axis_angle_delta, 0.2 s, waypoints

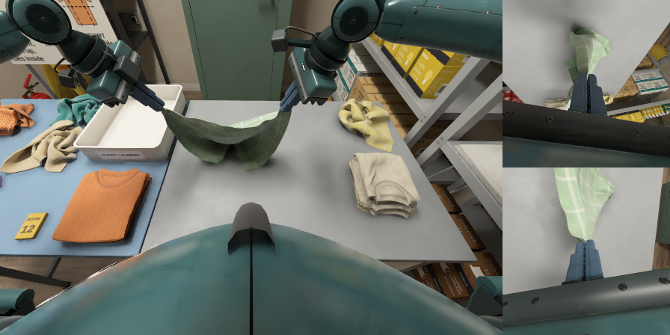R 501 -80 1061, 24 33 -91, 93 19 31, 2. L 503 216 1060, 24 -43 -87, 94 -12 32, 2. Base. Head 0 53. Camera 104 0 1345, 61 0 -79, 0 -100 0

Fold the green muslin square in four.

right position: 2.0 -0.2 4.6; rotation: 0.27 0.14 -0.95 3.7; gripper: 0.2
left position: 1.9 0.5 4.7; rotation: -0.58 0.19 0.79 5.7; gripper: 0.0
base: 0.1 0.0 0.0
